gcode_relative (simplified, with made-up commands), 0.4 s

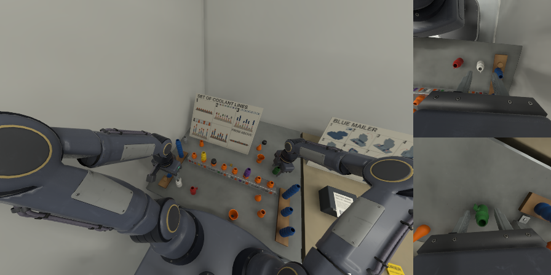R 548 -182 30, -1 0 -100, -90 -44 0, 56. L 241 295 152, 0 0 -100, 0 100 0, 45. Base. Camera 44 32 742, 60 26 -75, 40 -92 0

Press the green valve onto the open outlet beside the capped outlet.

T1 G91 G1 X-0.4 Y0.1 Z-6.3 A-0.3 B-0.1 C0.0 S7.6
